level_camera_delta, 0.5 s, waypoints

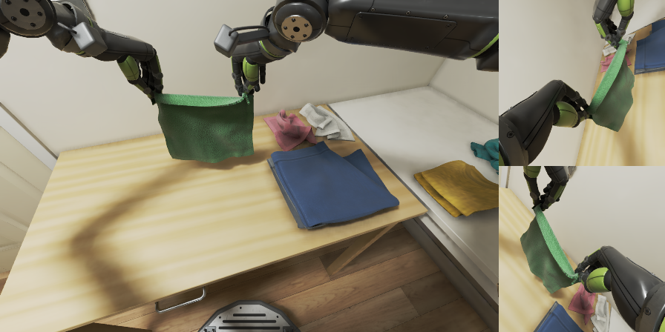R -5 239 424, -1 99 16, -54 -14 83, 0, tips 15 53 119, 23 60 127, 4 48 122, -12 48 122, -28 50 109. L -215 235 423, 0 99 16, -57 13 -81, 0, tips 15 -40 125, 22 -55 126, 3 -48 126, -13 -47 122, -28 -49 109. Base. Head 0 49. Camera 1344, 0 76 65, 100 0 0

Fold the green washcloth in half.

R497496493501500499500t505519488i496475489m501497499r500500500l500500500 L495498494501500500500t505462479i497522489m502511493r500499500l500500500 B405549551 E500500
